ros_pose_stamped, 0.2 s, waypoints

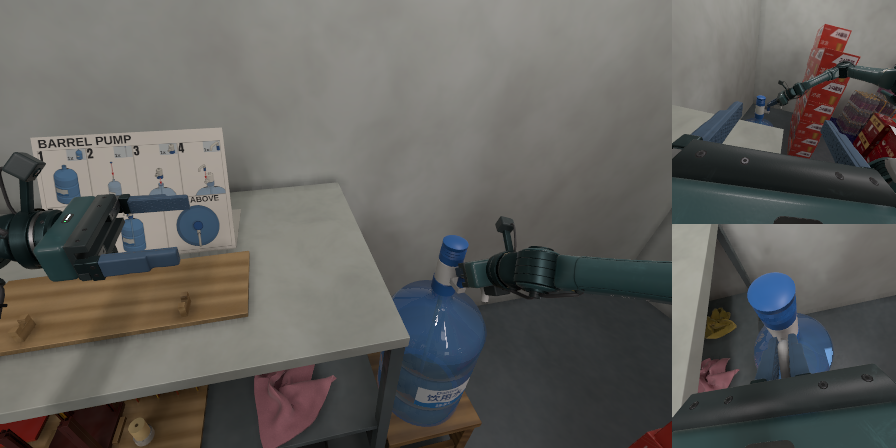R 601 -341 872, 73 8 -68, 12 -99 1, 13. L 463 166 1122, 17 -98 -7, -99 -17 -2, 110. Base. Camera 114 -7 1355, 82 -8 -57, -10 -100 0
right_pose: {position: {x: 0.6009, y: -0.3407, z: 0.8723}, orientation: {x: -0.914, y: -0.056, z: -0.400, w: 0.018}}
right_gripper: {position: 0.0133}
left_pose: {position: {x: 0.4627, y: 0.1658, z: 1.1221}, orientation: {x: 0.555, y: -0.475, z: 0.526, w: 0.434}}
left_gripper: {position: 0.1100}
base: {forward: 0.0000, left: 0.0000, turn_left: 0.000}

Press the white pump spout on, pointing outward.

right_pose: {position: {x: 0.6011, y: -0.3413, z: 0.8744}, orientation: {x: -0.919, y: -0.057, z: -0.391, w: 0.018}}
right_gripper: {position: 0.0000}
left_pose: {position: {x: 0.4655, y: 0.1648, z: 1.1214}, orientation: {x: 0.556, y: -0.475, z: 0.525, w: 0.435}}
base: {forward: -0.0001, left: 0.0002, turn_left: 0.000}
